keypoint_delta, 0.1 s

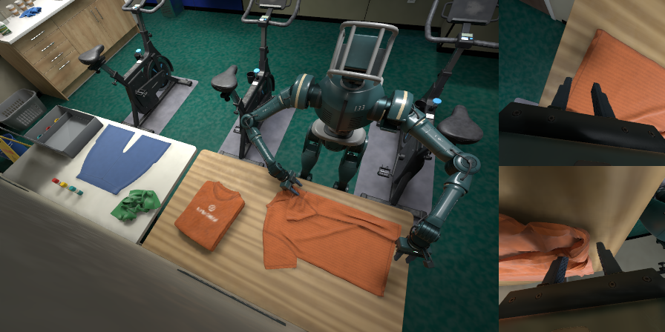R 124 1256 592, 61 75 -28, 42 0 91, 51. L 510 1130 180, -12 95 -28, -97 -5 25, 35. Base. Camera 2079, -11 85 52, 99 13 0

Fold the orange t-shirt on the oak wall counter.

R501501499500500501500500501 L500500500 B500500500
